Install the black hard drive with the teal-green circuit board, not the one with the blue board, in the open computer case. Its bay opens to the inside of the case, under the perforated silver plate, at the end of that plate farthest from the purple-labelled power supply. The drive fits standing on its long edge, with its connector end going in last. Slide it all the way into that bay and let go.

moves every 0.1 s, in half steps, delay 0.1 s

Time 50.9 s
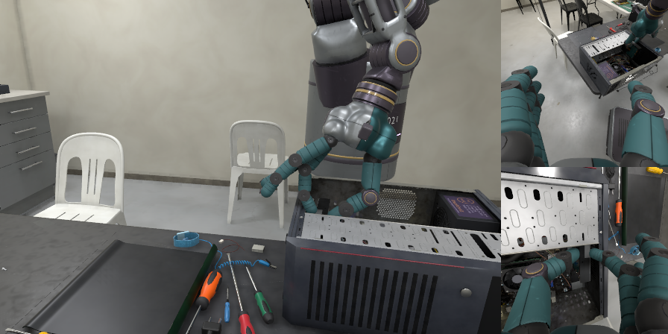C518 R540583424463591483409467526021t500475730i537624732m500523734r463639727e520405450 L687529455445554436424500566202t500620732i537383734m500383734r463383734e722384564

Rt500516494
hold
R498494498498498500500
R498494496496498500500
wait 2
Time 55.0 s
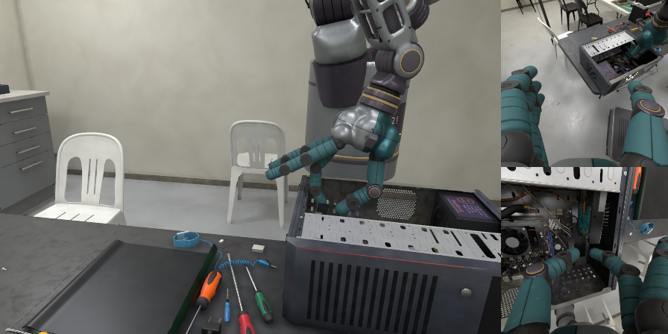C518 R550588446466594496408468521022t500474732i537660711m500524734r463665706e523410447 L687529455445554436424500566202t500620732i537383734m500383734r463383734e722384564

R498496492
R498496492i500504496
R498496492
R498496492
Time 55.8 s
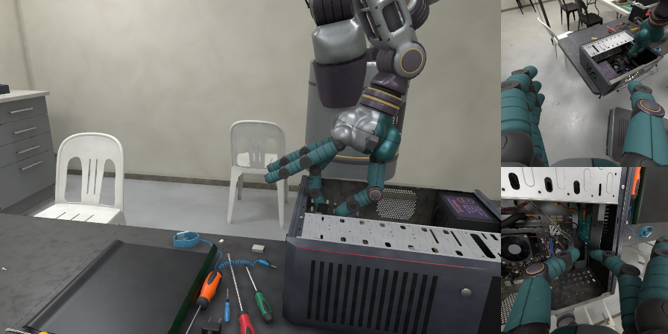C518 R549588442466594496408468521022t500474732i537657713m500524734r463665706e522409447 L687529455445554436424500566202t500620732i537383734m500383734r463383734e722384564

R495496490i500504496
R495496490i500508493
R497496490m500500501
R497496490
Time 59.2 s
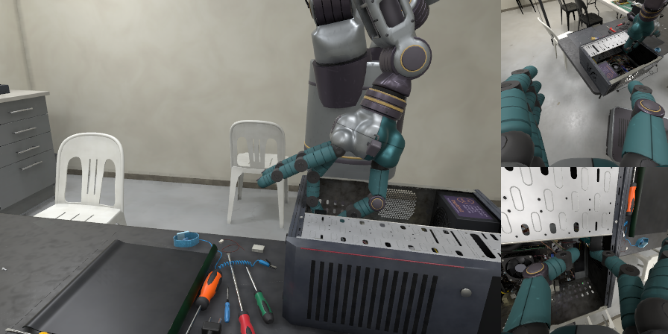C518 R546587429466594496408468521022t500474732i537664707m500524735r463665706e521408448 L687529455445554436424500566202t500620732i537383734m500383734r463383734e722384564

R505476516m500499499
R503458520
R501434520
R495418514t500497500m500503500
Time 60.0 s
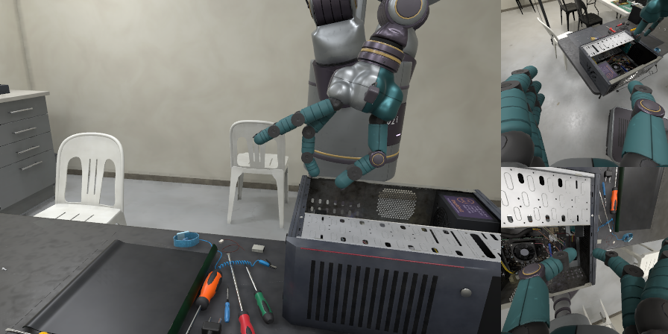C518 R542562433467594495407468521041t500464732i537664707m500534734r463665706e520387464 L687529455445554437425500566202t500620732i537383734m500383734r463383734e722384564

R470432506
R480456505m500502500
R490478503
hold
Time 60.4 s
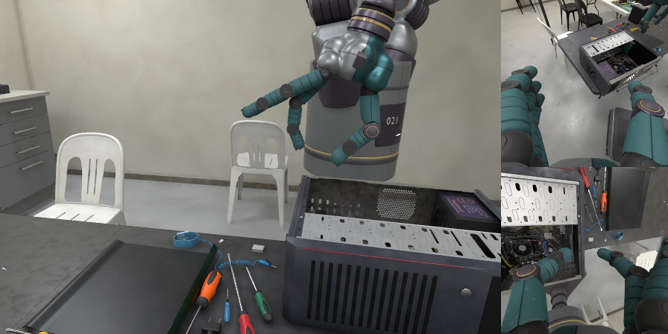C518 R537550434467594495407469521060t500455732i537664707m500543734r463665706e520374478 L687529455445554437425500566202t500620732i537383734m500383734r463383734e722384564

R500498502502500502500
hold
hold
hold
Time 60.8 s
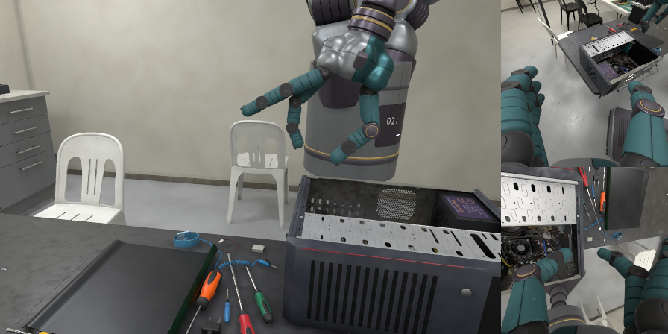C518 R537550434466594496408468520060t500455732i537664707m500543734r463665706e520374478 L687529455445554437424500566202t500620732i537383734m500383734r463383734e722384564

hold
R500496502
hold
hold
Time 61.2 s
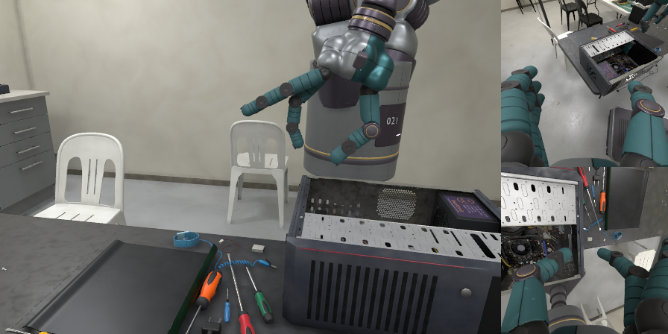C518 R537550434466594496408468520060t500455732i537664707m500543734r463665706e520374478 L687529455445554436424500566202t500620732i537383734m500383734r463383734e722384564

hold
hold
hold
hold
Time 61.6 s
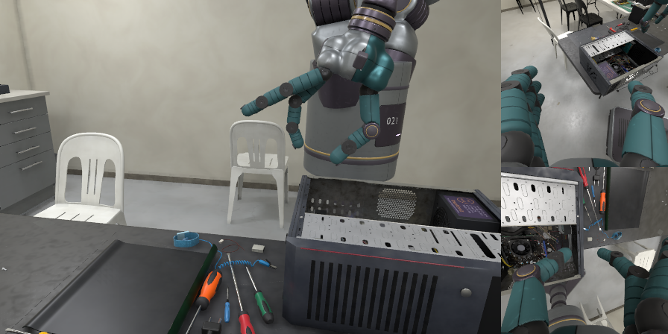C518 R537550434466594496408468520060t500455732i537664707m500543734r463665706e520374478 L687529455445554436424500566202t500620732i537383734m500383734r463383734e722384564

done
